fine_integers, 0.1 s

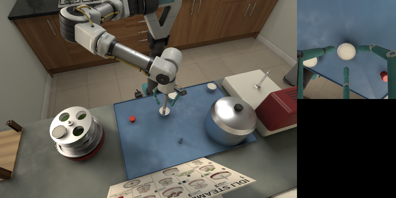R 512 -184 67, 0 0 -100, -2 -100 0, 64, tips 0 -39 199, 33 19 200, -33 19 199. Base. Camera 922 -424 734, -58 22 -79, 36 93 -1
51248,-18396,6738,31404,-380,53,6428,0,-3850,19906,3346,1931,19955,-3347,1899,19929,0,0,0

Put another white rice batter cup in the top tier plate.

51234,-18502,4279,31398,-378,45,5958,0,-3550,19906,2996,1731,19905,-2997,1699,19879,-4,12,-1
